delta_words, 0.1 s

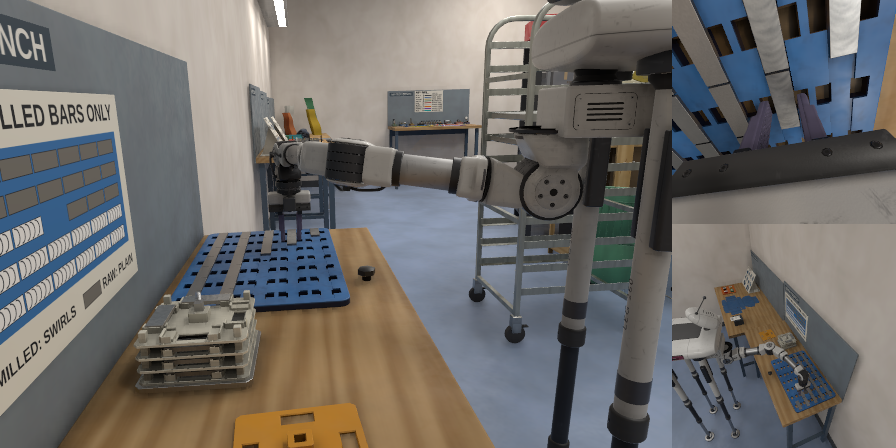R -132 348 1273, 0 100 0, 99 0 10, 32. Base. Camera 377, -1 24 97, 100 3 0

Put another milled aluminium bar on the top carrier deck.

R right 1 down 7 tipaway 0
